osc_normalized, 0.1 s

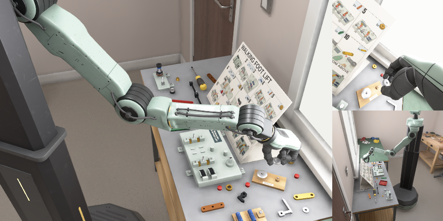R 220 -694 119, 1 -2 -100, 59 -80 3, 20, tips 19 35 149, 30 74 150, 8 74 150, -13 50 72. Base. Camera -578 -664 965, 70 31 -65, 37 -93 -5

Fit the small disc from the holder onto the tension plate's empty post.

[-0.032, 0.123, 0.013, 0.000, 0.000, 0.000, 0.91, 0.000, 0.000, 0.000, 0.000, 0.000, 0.000, 0.000, 0.000, 0.000, 0.000, 0.000, 0.000, 0.000, 0.000, 0.000]
